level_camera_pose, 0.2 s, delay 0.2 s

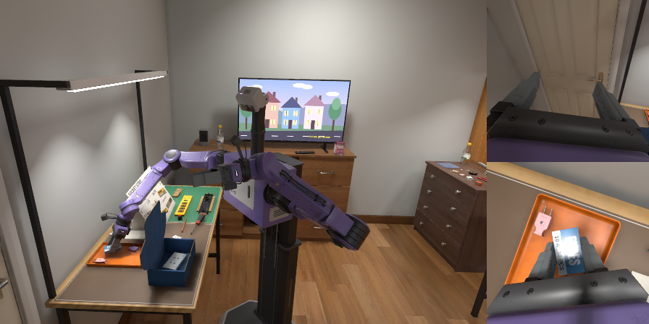R -618 859 1219, -41 88 -23, -49 0 87, 44. L -128 302 733, -93 7 -37, -34 30 89, 94. Base. Camera 1687, 1 32 95, 100 -2 0
R346715555459588477451500587044 L468575433407507463466530589094 B500500500

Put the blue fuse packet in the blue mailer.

R347708556459588477451500587042
